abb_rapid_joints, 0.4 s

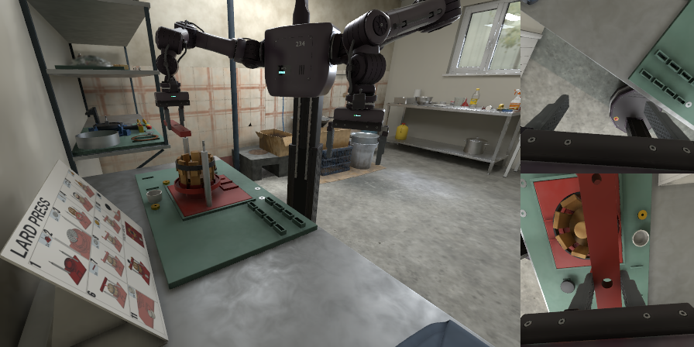R joints 113 50 -120 94 -77 13 -109, 512 -304 292, 0 0 -100, 86 -50 0, 36. L joints 112 54 -124 94 -73 12 128, 506 329 265, 0 0 -100, 0 -100 0, 110. Torso joints 862. Base. Camera 1145 410 451, -81 -45 -36, -49 87 0
T_ROB_R: MoveAbsJ [113.3,50.4,-120.4,93.9,-77.1,13.5,-108.6], vmax, fine, tool0;
T_ROB_R: g_MoveTo 35.9;
T_ROB_L: MoveAbsJ [112.2,53.6,-123.9,93.5,-73.4,11.9,127.9], vmax, fine, tool0;
T_ROB_L: g_MoveTo 110.0;
Set_torso [862.3];
Set_base [0.0,0.0,0.0];

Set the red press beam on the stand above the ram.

T_ROB_R: MoveAbsJ [115.3,41.3,-121.6,97.8,-73.2,16.3,-96.3], vmax, fine, tool0;
T_ROB_R: g_MoveTo 0.2;
T_ROB_L: MoveAbsJ [112.2,53.7,-123.9,93.7,-73.4,11.8,128.0], vmax, fine, tool0;
Set_base [0.0,0.1,0.0];
